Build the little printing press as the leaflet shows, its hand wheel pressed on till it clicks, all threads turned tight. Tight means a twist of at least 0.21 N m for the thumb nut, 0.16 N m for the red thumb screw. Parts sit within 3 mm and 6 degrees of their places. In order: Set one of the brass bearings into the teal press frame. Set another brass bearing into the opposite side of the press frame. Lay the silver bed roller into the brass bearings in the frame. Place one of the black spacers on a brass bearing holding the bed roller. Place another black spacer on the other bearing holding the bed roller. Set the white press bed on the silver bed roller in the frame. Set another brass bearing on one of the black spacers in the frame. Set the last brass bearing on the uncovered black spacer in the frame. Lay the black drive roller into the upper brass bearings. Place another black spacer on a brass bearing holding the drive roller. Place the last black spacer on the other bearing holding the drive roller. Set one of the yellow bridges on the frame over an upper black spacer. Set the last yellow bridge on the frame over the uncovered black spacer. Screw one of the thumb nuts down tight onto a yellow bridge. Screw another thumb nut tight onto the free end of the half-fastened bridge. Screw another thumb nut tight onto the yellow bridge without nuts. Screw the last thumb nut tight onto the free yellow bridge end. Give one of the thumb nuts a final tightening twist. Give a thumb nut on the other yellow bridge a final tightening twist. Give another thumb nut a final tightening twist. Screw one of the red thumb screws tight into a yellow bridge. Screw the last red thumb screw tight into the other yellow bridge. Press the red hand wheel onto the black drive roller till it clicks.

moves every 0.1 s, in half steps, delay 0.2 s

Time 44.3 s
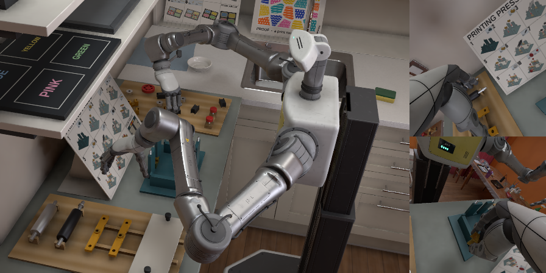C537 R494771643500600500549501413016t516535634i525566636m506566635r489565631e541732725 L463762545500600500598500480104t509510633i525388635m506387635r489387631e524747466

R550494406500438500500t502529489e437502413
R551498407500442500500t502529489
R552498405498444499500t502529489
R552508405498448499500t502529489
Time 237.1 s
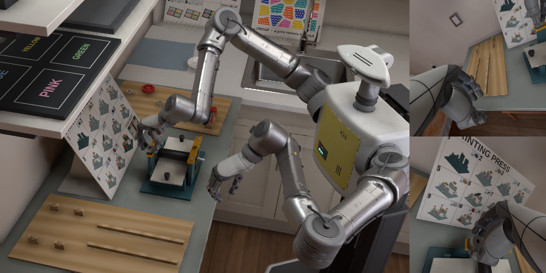C537 R477776590500600501413500549027t515529633i526570634m507573635r489547560e536687651 L537766530500600501596500529030t515472634i525426635m507427635r489426631e588730453

R504500505496390500500e524522579
R502498504496400500500t500499500i500502501r500498505
R502496501497410498500i500502501r500499506
R500494500497424501500t500499501i500502501r500499506
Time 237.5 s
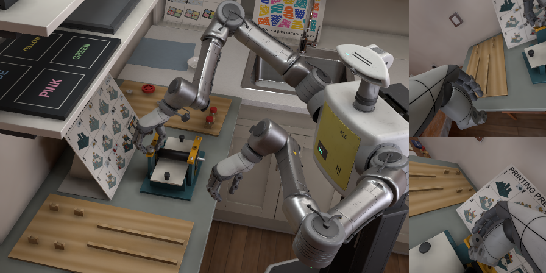C537 R477776591501600502406501465028t515528633i526571634m507574635r489546562e541691672 L537766531500600501596500529030t515472634i525426635m507427635r489426631e588730453

R498496499497434501500t500499501r500499505e490526508
R501498498498436499500i500501500e477568521
R502498501499428497500r500499502e467596522
R503496502498416499500
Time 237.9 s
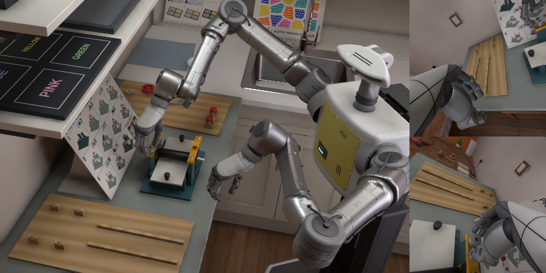C537 R477776591500600501442501419031t515527634i526574635m507574635r489544569e543692676 L537766530500600501596500529030t515472634i525426635m507427635r489426631e588730453

R503496502498406499500t500503500i500498500m500499500r500500501
R504498498499394497500t501505500i500496500m500496500
R503498495500394496500t501505500i500496500e447558412
R503498495500422496500t501504500i499500500m500496501
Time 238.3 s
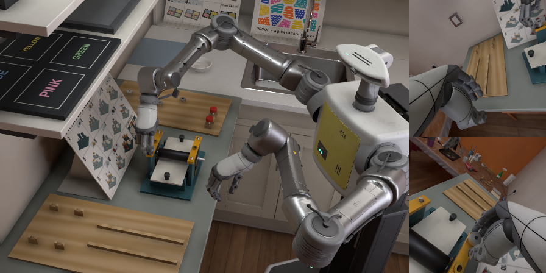C537 R477776592498600501498501400030t515528634i526574635m507574635r489543571e536709677 L537766531500600501596500529030t515472634i525426635m507427635r489426631e588730453

R505498496499458497500t500501500i499499500m500501500
R507498500501498498500t500508498i499496499m500498499r500500498
R506496501503534499500t501516495i499491498m500494497r500500497
R504496500503576499500t502519494i499491497m500492497r500500497e529466551
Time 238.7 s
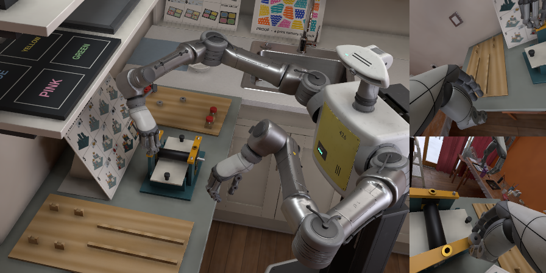C537 R476776591500600499552499415023t515532634i525572636m507570635r489544571e529718665 L537767530500600501596500529030t515472634i525426635m507427635r489426631e588730453

R504496500502604501500t502520493i499490497r500500497
R507496500500602500500t501519493r500500497
R506496499499590502500t502520493i499488497m499492497r500500497e535442527
R503496495499584502500t502520493r500500497e529428502
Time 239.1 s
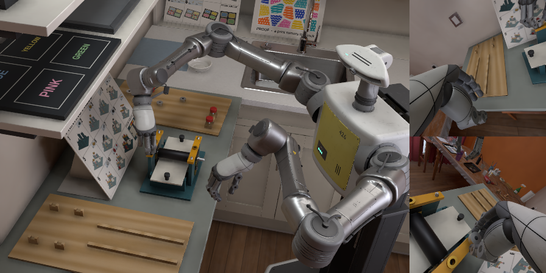C537 R476776592500600501517501401019t516534634i525570635m507568634r489544568e534711675 L537767531500600501596500529030t515472634i525426635m507427635r489426631e588730453

R505496496499578502500t501520493r500501497
R505496496499572502500t502520493i498490497m500495498r500501497
R506498494499572502500t501519494i498491497e499510506
R506498494499588502500t501518495m500496499r500501498e482544505
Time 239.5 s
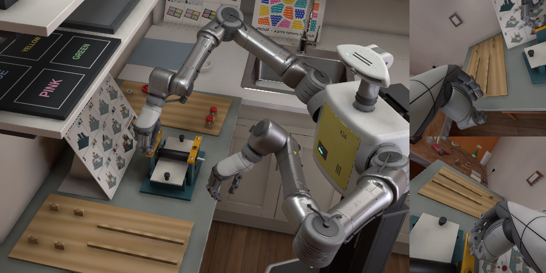C537 R477776592501600501447502415018t516534634i526569635m506567634r489544564e542697678 L537766531500600501596500529030t515472634i525426635m507427635r489426631e588730453

R503496495501606503500t501517495i499492498
R503496492501616503500t501517495m500496499r500501499
R501498491501620503500t501516495m500497499r499501499
R498496492502620504500t501515495i498493498e459486392
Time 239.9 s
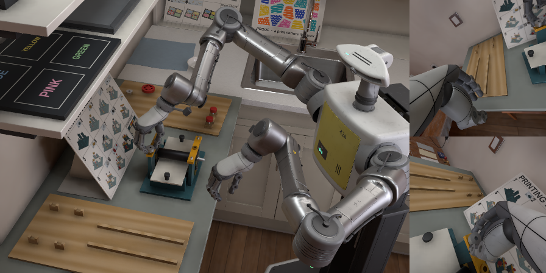C537 R477776592502600501407502464019t516533634i526569635m506567634r489545561e540701678 L537766531500600500596500529030t515472634i525426635m507427635r489426631e588730453

R497496493503622502500t501514496i499494498m500498499
R497498493503622502500t501514496i499495499m500499500e469488372
R498496496503622502500t501515496e478490370
R498496496503622502500t501516496
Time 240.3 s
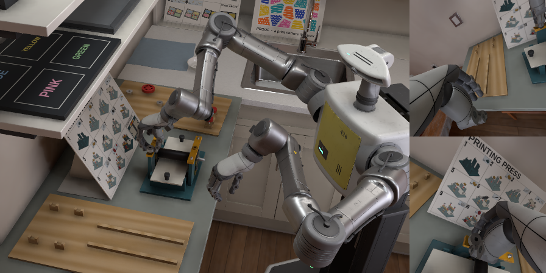C537 R477776592501600499413502549019t515532634i525568635m506566634r488546560e532699659 L537766531500600500596500529030t515472634i525426635m507427635r489426631e588730453

R497498498504620500500t501515496e492500377
R498498499504592500500t501513496e504486392
R498496499503558502500t500510497i500496499e508486423
R497496501502518501500t500504499i500498499m500499499
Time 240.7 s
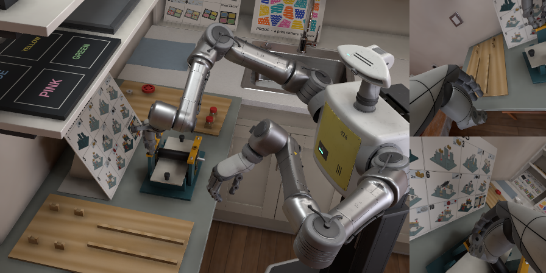C537 R477776591501600499483501599020t516533634i525569635m506568635r488546560e529697635 L537766530500600501596500529030t515472634i525426635m507427635r489426631e588730453

R498496503502486501500t500499501i500499500m500499500
R498496503501480503500t500498501i499499500m500499500
Rt500499500i499500500m500500499
R500498500500498500500t500499499m500501499
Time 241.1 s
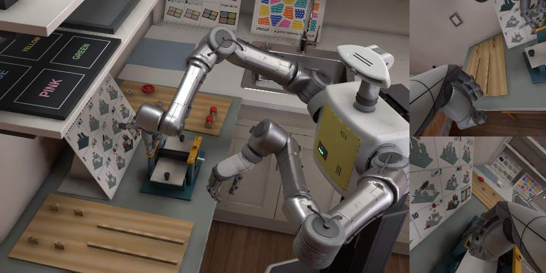C537 R477776591501600500502500600021t516532634i526570636m506569635r488546560e531694627 L537766530500600501596500529030t515472634i525426635m507427635r489426631e588730453

Rt500498499i500502499m500502499
Rt499495499i500504499m500505500r500499502
Rt499496500i501504500m501505500r500499506
Rm501503501
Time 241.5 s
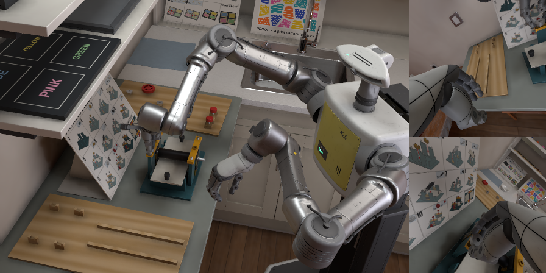C537 R477776591501600500498500600025t515530634i525571635m506571635r488546560e531694628 L537767530500600501596500529030t515472634i525426635m507427635r489426631e588730453

R503498502m501500501r501499506
R504498505t500501500r501499505
Rt500501500m500499500r500499504
Rr500499503
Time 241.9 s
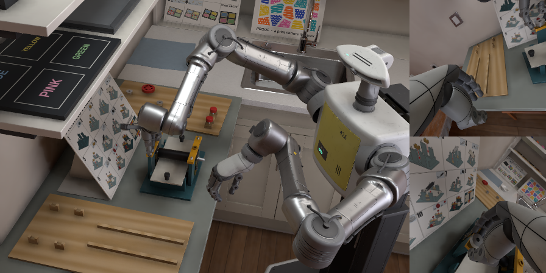C537 R477776591500600500498500600033t515526634i526575635m507575635r489545567e531694628 L537766530500600501596500529030t515472634i525426635m507427635r489426631e588730453

hold
hold
R503496499500452500500e507484523
R504496500500402500500
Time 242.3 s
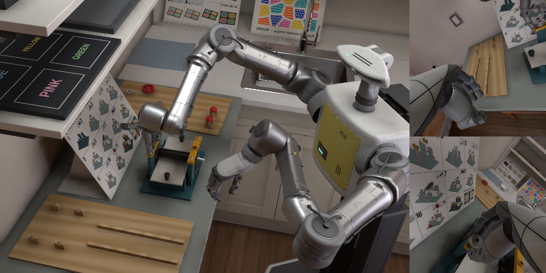C537 R477776591500600500498500600032t515527634i526575635m507575635r489543571e531694629 L537766530500600501596500529030t515472634i525426635m507427635r489426631e588730453

R506496501499380502500
R506496501497378501500e518488603
R505498503498380499500
R503500502498380499500e521514617
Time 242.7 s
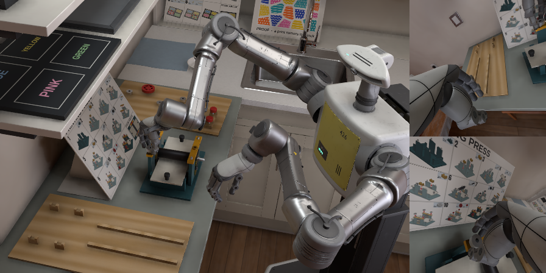C537 R477776591500600501435499576032t515527634i526575635m507575635r489543571e533689641 L537766530500600501596500529030t515472634i525426635m507427635r489426631e588730453

R503500502497378501500
R505498503496380500500e528526605
R505498503496388500500
R503498502496398500500
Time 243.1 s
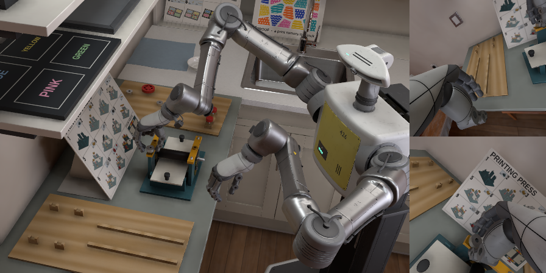C537 R477776591501600502400501497032t515527634i526575635m507575635r489543571e538690664 L537767530500600501596500529030t515472634i525426635m507427635r489426631e588730453

R501498503497410501500e513496520
R499496502497422501500
R498494499497430501500e492518505
R499496497498432499500e478564519
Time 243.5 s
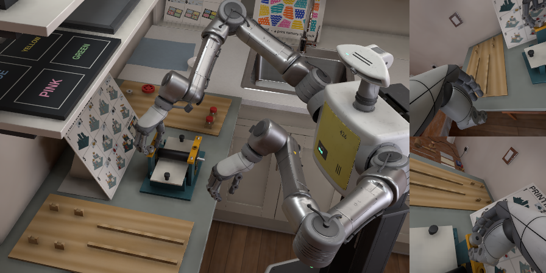C537 R478776592500600502427501432032t515527634i526575635m507575635r489543571e543692676 L537766531500600501596500529030t515472634i525426635m507427635r489426631e588730453

R503498499498426499500e467596519
R503498502498416499500e460604503
R503498502499408497500t500502500i500498500m500497500
R503498499499396497500t501504500i500495500m500495500
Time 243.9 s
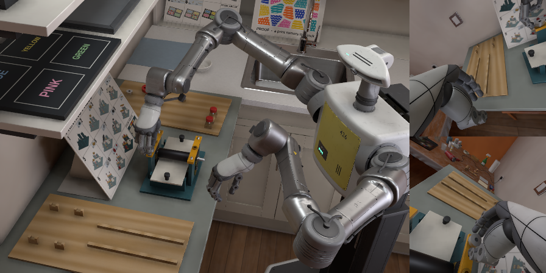C537 R477776592499600501472501404032t515527634i526575635m507575635r489543571e540702680 L537767531500600501596500529030t515472634i525426635m507427635r489426631e588730453

R503496495499394497500m500495500
R505498496499420497500t501504500i499500500m500499500
R506500499501458498500t500499500i500499500m500499500e476514447
R504498500503498499500t500506498i499496499m500496498r500500499
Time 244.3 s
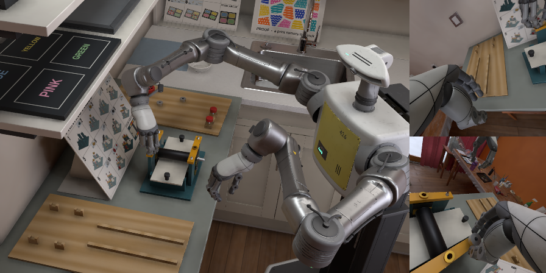C537 R477776591499600499543499410024t515530634i526571635m507570636r489543571e531718671 L537767531500600501596500529030t515472634i525426635m507427635r489426631e588730453

R504496500503534499500t501515496i499491498m499492497r500500497
R503498502503576499500t502519494i499490497m499491496
R503498502502604501500t502520494m500491496r500500497e542456569
R503498502500604500500t501520493i499490497m500490496r500500497
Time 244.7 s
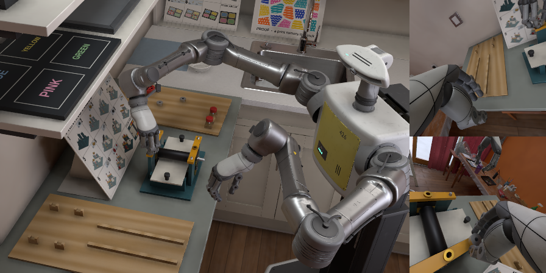C537 R477776591500600500536500407021t516532634i525569635m506568635r489543569e530718668 L537766531500600501596500529030t515472634i525426635m507427635r489426631e588730453

R504498500499596502500t501520494r500500497e536440532
R503498499501588503500t501519494r500500497e530434512
R503498499499582502500t501519493r500501497
R504498498499576502500t501520493i498491497r500501497
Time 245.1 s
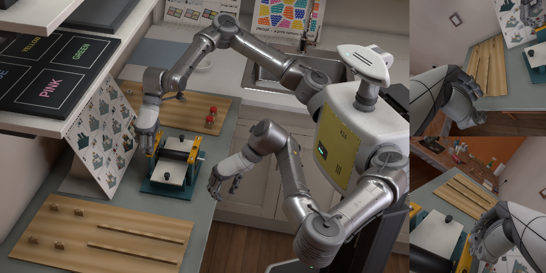C537 R477776592501600501464502407019t516533633i526568635m507568634r489543566e538707680 L537766531500600501596500529030t515472634i525426635m507427635r489426631e589730453

R506498499499580502500t501520493r500501497e495520504
R504498498501596503500t501520494r500501498
R503498499501610503500t501520494
R502498497501618503500t501520494r500502499
